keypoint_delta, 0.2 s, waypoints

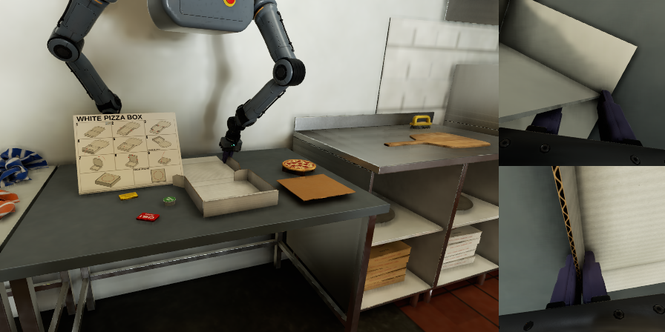R -104 443 1430, -25 92 30, -87 -8 -48, 10. L -587 429 1199, -7 93 -36, -60 25 76, 43. Base. Camera 461, 1 31 95, 100 -2 0

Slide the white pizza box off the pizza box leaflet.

R514509507507499502524504511 L485504490489494491481497495 B500500500
